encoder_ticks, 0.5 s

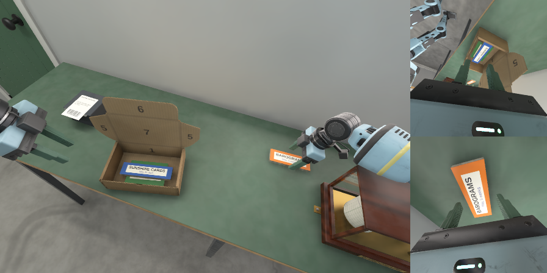R joints 62 66 -65 88 85 -68 -44, 469 -418 894, 13 22 -97, -88 47 -1, 78. L joints 100 53 -86 85 114 -82 -63, 507 270 1080, -5 -45 -89, 100 -7 -1, 38. Torso joints 505. Base. Camera 191 21 1500, 57 -18 -80, -22 -97 6
2759,2794,1311,3053,3020,1270,1549,78,3184,2650,1071,3012,3341,1119,1328,38,505,0,0,2048

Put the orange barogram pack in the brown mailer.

2741,2780,1307,3033,3011,1293,1539,78,3185,2650,1071,3012,3341,1119,1328,38,505,0,0,2048
